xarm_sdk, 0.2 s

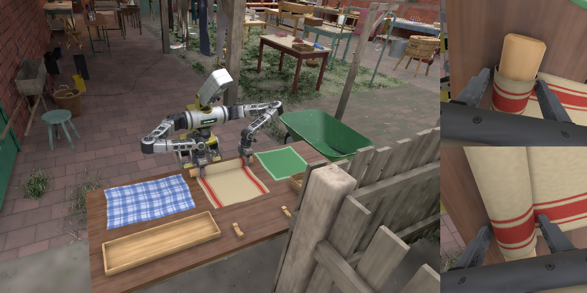R 329 -149 25, 0 0 -100, 100 -2 0, 72. L 334 164 25, 1 0 -100, 100 -2 1, 69. Base. Camera 1543 -625 1079, -75 37 -55, 42 91 5
right.set_servo_cartesian([328.6, -148.7, 25.3, -180.0, 0.1, 89.1])
right.set_gripper_position(558)
left.set_servo_cartesian([334.2, 163.8, 25.4, 179.7, 0.0, 89.1])
left.set_gripper_position(535)
base.move(0.0, 0.0, 0.0)

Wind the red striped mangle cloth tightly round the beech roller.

right.set_servo_cartesian([328.6, -175.2, 27.3, -182.9, -0.1, 89.1])
right.set_gripper_position(512)
left.set_servo_cartesian([336.5, 186.2, 27.4, 177.0, 0.2, 89.1])
base.move(-0.1, 0.0, 0.0)
